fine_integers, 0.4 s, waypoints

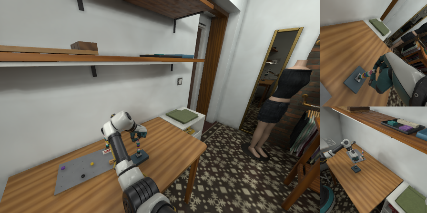R 642 -196 164, 1 1 -100, 44 -90 0, 3, tips 17 34 106, 18 58 108, 7 45 62, -10 42 56, -22 42 51. Base. Camera 106 -46 628, 80 -44 -40, -47 -88 3
64247,-19584,16373,-30539,-7112,-131,319,1708,3351,10620,1830,5805,10798,665,4536,6246,-975,4227,5610,-2193,4217,5101,0,0,0

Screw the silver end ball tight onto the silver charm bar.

64239,-19407,16383,-31310,1364,40,0,1849,3724,10389,1931,5256,10551,666,4455,6288,-984,4243,5600,-2127,4138,5149,2,20,-2
